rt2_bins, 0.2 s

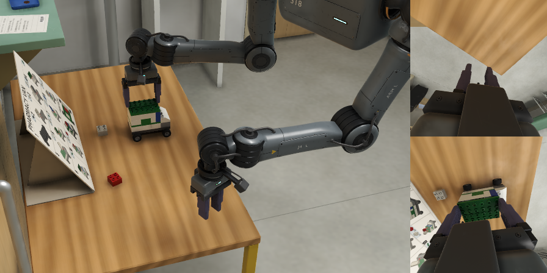R 267 -489 119, 0 0 -100, -89 46 0, 88. L 455 8 124, 0 0 -100, -100 2 0, 33. Base. Camera 1219 729 1183, -56 -55 -62, -72 70 3

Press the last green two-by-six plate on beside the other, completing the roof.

0 127 130 124 128 128 128 52 128 128 128 128 128 128 164 128 128 128
